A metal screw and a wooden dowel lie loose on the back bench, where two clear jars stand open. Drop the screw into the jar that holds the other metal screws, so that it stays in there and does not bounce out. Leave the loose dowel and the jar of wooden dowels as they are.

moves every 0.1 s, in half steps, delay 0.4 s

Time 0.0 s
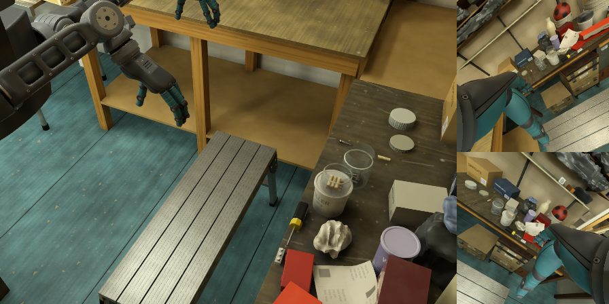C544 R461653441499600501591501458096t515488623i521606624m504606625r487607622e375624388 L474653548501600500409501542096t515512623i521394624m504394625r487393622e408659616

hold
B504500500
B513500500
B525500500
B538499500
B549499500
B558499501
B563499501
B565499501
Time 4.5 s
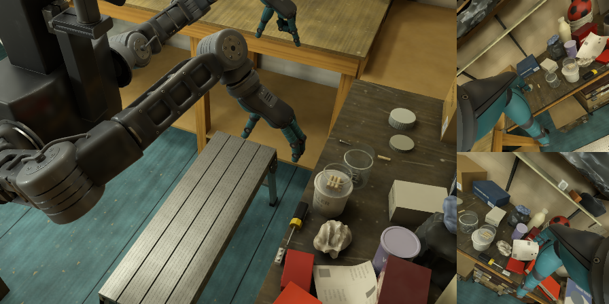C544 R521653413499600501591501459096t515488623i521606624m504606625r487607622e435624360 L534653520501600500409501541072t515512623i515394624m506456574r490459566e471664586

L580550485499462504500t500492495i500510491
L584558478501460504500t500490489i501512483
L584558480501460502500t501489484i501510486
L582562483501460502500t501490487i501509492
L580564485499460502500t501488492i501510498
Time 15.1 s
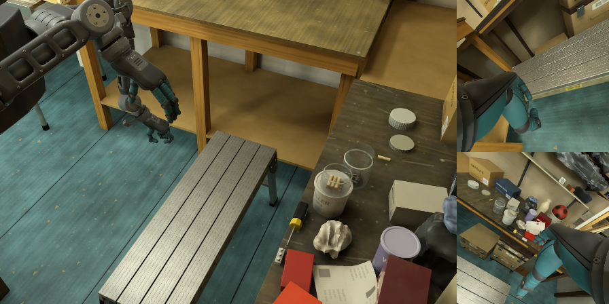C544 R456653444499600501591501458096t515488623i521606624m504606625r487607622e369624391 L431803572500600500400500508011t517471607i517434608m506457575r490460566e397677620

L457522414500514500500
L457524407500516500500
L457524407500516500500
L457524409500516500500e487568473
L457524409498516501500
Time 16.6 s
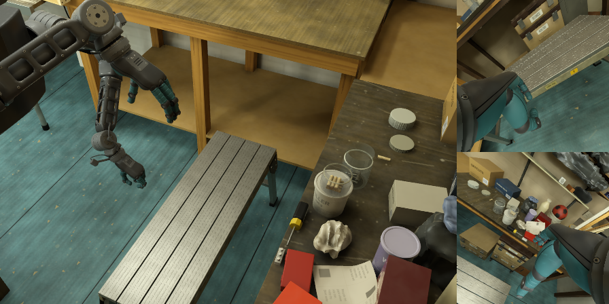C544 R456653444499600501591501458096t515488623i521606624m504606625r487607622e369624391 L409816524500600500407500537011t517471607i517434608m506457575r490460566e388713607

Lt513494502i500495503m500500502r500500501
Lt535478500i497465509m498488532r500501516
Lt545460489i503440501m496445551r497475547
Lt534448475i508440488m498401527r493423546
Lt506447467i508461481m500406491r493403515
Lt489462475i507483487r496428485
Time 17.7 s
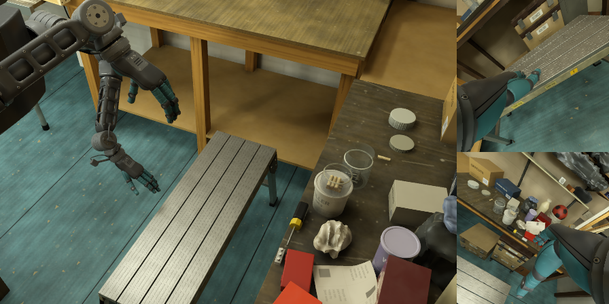C544 R456653444499600501591501458096t515488623i521606624m504606625r487607622e369624391 L409815524500600500407500537029t561398574i525359599m504349605r482363605e388713607

R433502513 L453506580500472500500e482476526
R424502514 L445506590500466500500t501500500
R423500514 L446506594500464500500i500499498
R423500514 L446506594500464500500t499500500i500499498
R433500513 L453506586502468501500i501498497
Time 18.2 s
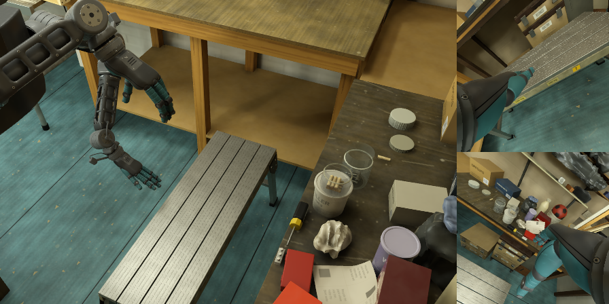C544 R450653445500600501591501458096t515488623i521606624m504606625r487607622e366623387 L405816532500600500404500528030t556396575i526356597m504346602r482355598e385709610

R447502509 L460504569502476501500i501498497
R471500506 L478502539501486498500
hold
hold
hold
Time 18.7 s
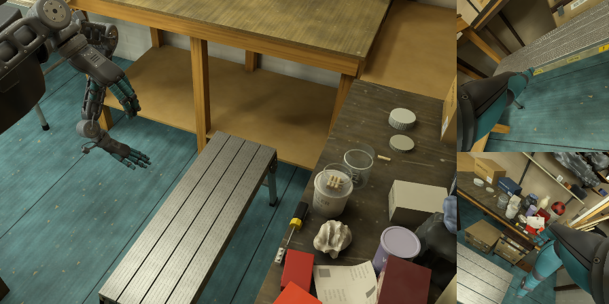C544 R430653448500600501591500458096t515488623i521606624m504606625r487607622e359622381 L391818555499600500400499498029t555396575i526359600m504347602r482355598e380703616

R500500500
hold
L502502501
L508506502502500501500
L517512505506500502500
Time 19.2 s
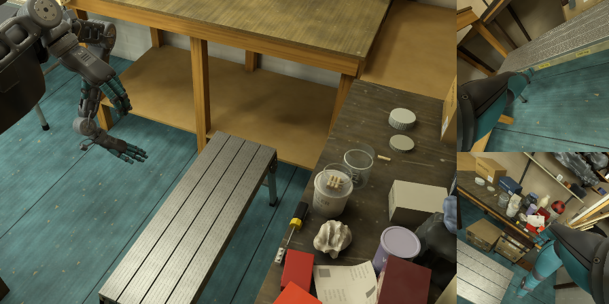C544 R428653448499600501591501458096t515488623i521606624m504606625r487607622e358621381 L389818558500600500400500494029t555396575i527359600m504347602r482355598e379703616

L529520509508498502500
L540526512510498503500e492514493
L551532518513496504500e486518491
L559538524515494507500e485520489
L570540530514492509500e485522487
L574538537514488510500e483524486
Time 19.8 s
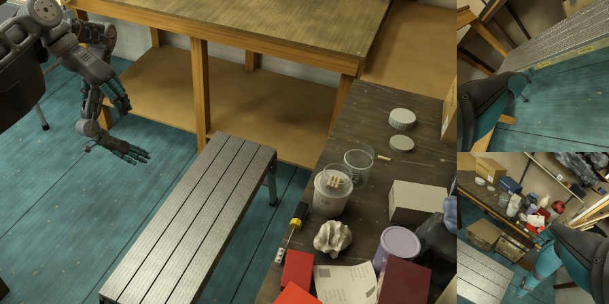C544 R428653448499600501591501458096t515488623i521606624m504606625r487607622e358621381 L392820559499600503400499493029t555396575i527359600m504347602r482355598e380704615

L576536544511486512500e481526486
L573536554509482513500e478528483
L571532562505480512500e476528482
L565528568500478513500e474526482
L556524576496476511500e474524482
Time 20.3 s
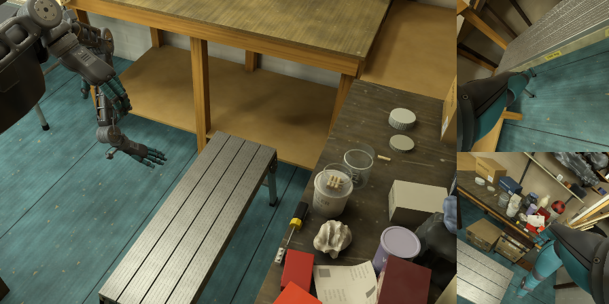C544 R428653448499600501591501458096t515488623i521606624m504606625r487607622e358621381 L408830567492599515401494487029t555396575i527359600m504347602r482355598e376710612

L546520583493474510500e472524481
L534516586489474509500e470522480
L521514588488472505500e470522482
L510512589487472500500e470520482
L500510590486472498500e472518483
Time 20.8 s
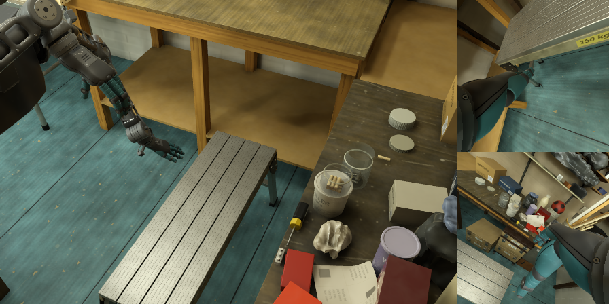C544 R428653448499600501591501458096t515488623i521606624m504606625r487607622e358621381 L427839586475596513408481466029t555396575i527359600m504347602r482355598e368718607

L490508587489474496500e474514484
L484506581491476495500e476512484
L478506573492478493500e475510486
L474504565494480492500e476508489
L473504554496482493500e480508490
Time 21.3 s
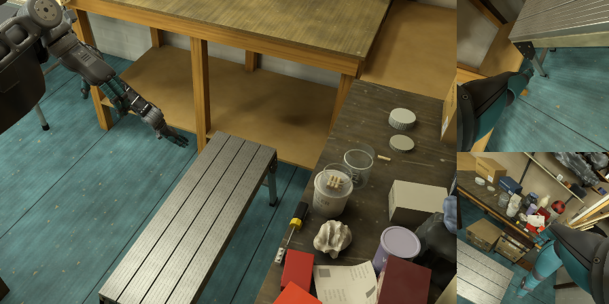C544 R428653448499600501591501458096t515488623i521606624m504606625r487607622e358621381 L430842609472596494420473447029t555396575i527359600m504347602r482355598e361722602

L477502541497486495500e486506491
L485502527499490498500e492504493
L491500516e495502496
hold
hold
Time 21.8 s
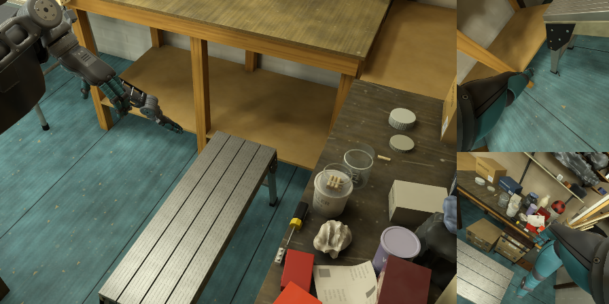C544 R428653448499600501591501458096t515488623i521606624m504606625r487607622e358621381 L424843626480596483429474435029t555396575i527359600m504347602r482355598e356725599

hold
hold
hold
hold
R500504500 L500504500
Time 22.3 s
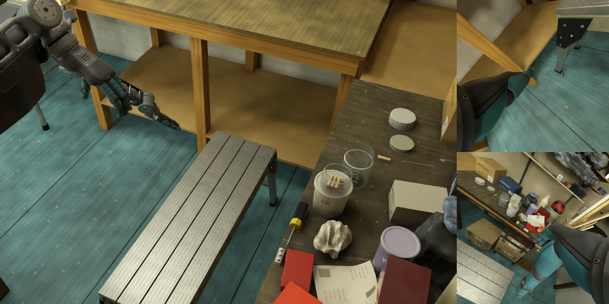C544 R428653448499600501591501458096t515488623i521606624m504606625r487607622e358621381 L422843629481597482431474432029t555396575i527359600m504347602r482355598e356725599

R500510500e498508499 L500510500e500510500
R500518500e498518501 L500518500e498520501
R500524500e498526501 L499526502e498526501
R500530500e500532500 L499532502e500530500
R500538500e500538500 L502536501e500536500
R500544500e500542500 L501542498e500542500
R500550500e501546498 L500550500e503546497
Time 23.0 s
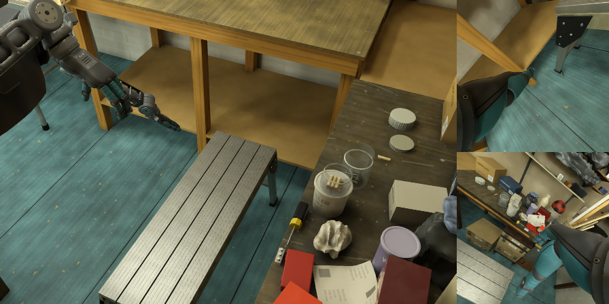C544 R428655448499600501591501458096t515488623i521606624m504606625r487607622e358623381 L422845629481597482431474433029t555396575i527359600m504347602r482355598e356727599

R500554500e501548498 L500556500e508550494
R501552498e501548498 L500552500e505548497
R500546500e501546498 L500546500e501546498
R500542500e500544500 L499542502e500542500
R500542500e500542500 L500542500e500542500
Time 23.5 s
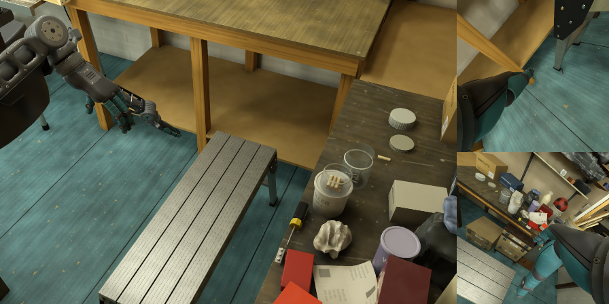C544 R428667448499600501591501458096t515488623i521606624m504606625r487607622e358636381 L422858629481597482431474432029t555396575i527359600m504347602r482355598e357740598

R500540500e500540500 L502540501e498540501
R500540500e500542500 L500542500e498542501
R500544500e500544500 L500544500e498544499
R500546500e500544500 L500546500e500544500
R500544500e500544500 L500542500e498544501
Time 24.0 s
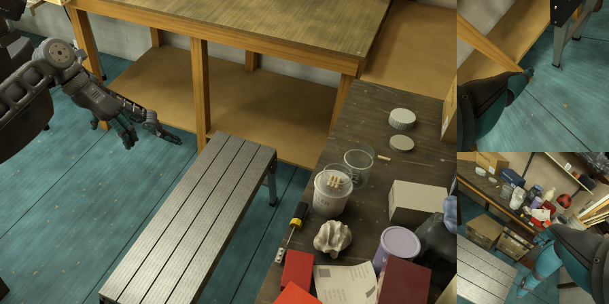C544 R428678448499600501591501458096t515488623i521606624m504606625r487607622e358646381 L422869629481597482431474432029t555396575i527359600m504347602r482355598e357749598

R500542500e500544500 L500542500e498544499
R500542500e500544500 L500542500e498542499
R500544500e500544500 L500546500e502544499
R500544500e500544500 L500544500e500544500
R500542500e500542500 L500542500e498542501
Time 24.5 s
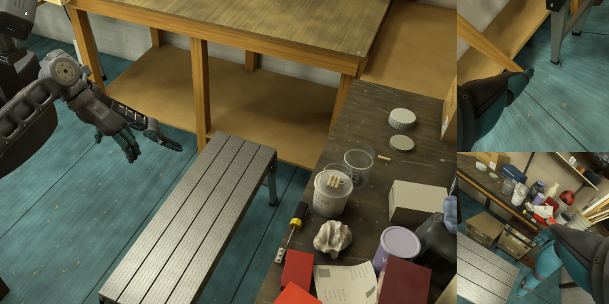C544 R428690448499600501591501458096t515488623i521606624m504606625r487607622e358657381 L422880629481597482431474432029t555396575i527359600m504347602r482355598e357761598

R500544500e500544500 L500544500e500542500
R500544500e500544500 L500544500e500544500
R500544500e500544500 L500544500e500544500
R500542500e500542500 L500542500e498542499
R500540500e500542500 L500540500e498542499
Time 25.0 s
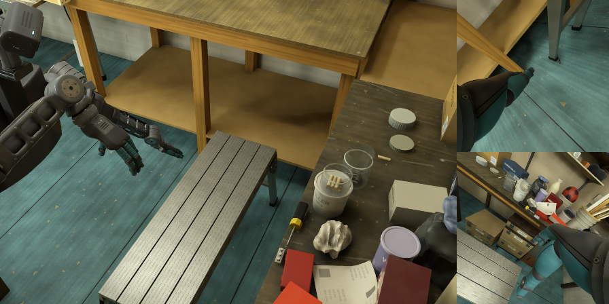C544 R428703448499600501591501458096t515488623i521606624m504606625r487607622e358671381 L422893629481597482431474432029t555396575i527359600m504347602r482355598e357775598

R500542500e500542500 L500542500e500542500
R500544500e500544500 L500546500e502544501
R500546500e500544500 L500546500e500544500
R500544500e500544500 L502544501e498544499
R500542500e500544500 L500542500e498544501
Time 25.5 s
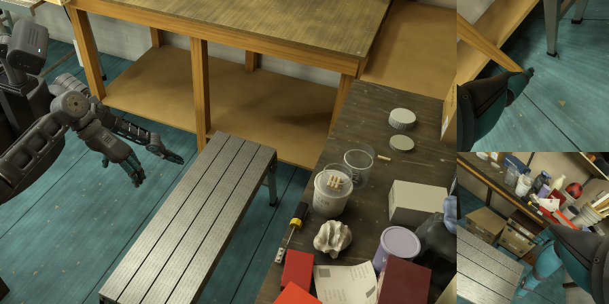C544 R428714448499600501591501458096t515488623i521606624m504606625r487607622e358682381 L422904629481597482431474432029t555396575i527358600m504347602r482355598e357786598

R500544500e500544500 L500544500e498544499
R500546500e500544500 L500544500e500544500
R500544500e500544500 L500544500e500544500
R500544500e500544500 L500544500e500544500
R500544500e500544500 L500544500e500544500
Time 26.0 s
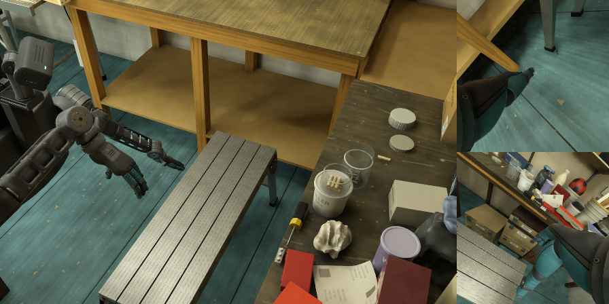C544 R428726448499600501591501458096t515488623i521606624m504606625r487607622e358694381 L422916629481597482431474432029t555396575i527358600m504347602r482355598e357798598

R500544500e500544500 L500544500e500544500
R500542500e500544500 L500542500e498542501
R500538500e500542500 L500538500e495542503
R500534500e499540502 L500534500e491538503
R500526500e499532502 L500528500e493532504
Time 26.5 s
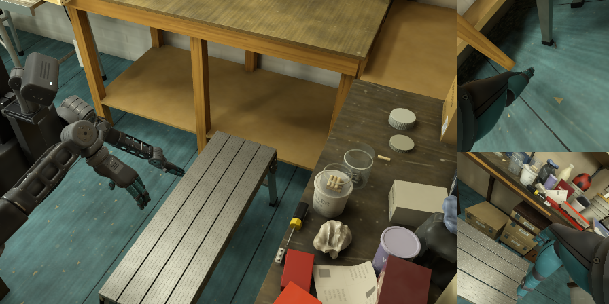C544 R428738448499600501591501458096t515488623i521606624m504606625r487607622e358706381 L422928629481597482431474432029t555396575i527358599m504347602r482355598e357810598

R500520500e499522502 L500520500e495522503
R500512500e500512500 L500512500e500512500
L500506500
hold
R500502500
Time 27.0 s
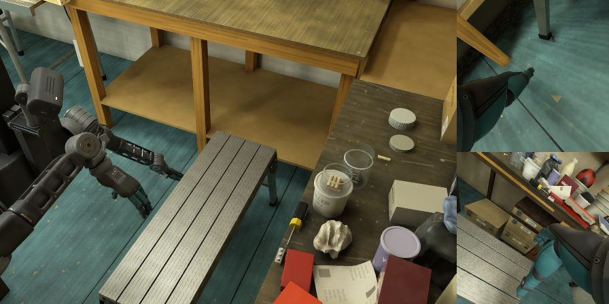C544 R428746448499600501591501458096t515488623i521606624m504606625r487607622e358714381 L422936629481597482431474432029t555396575i527358599m504347602r482355598e356818599

Li500498497
hold
B501500500
B507500503
B519499507
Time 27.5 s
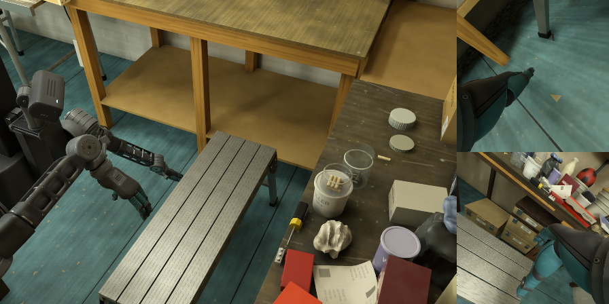C544 R428747448499600501591501458096t515488623i521606624m504606625r487607622e358716381 L422938629481597482431474432029t555396575i527358600m504347602r482355598e356819599

B533499513
L515500492499500498500 B545499517
B554498521
B561497524
B564496525
B564495525
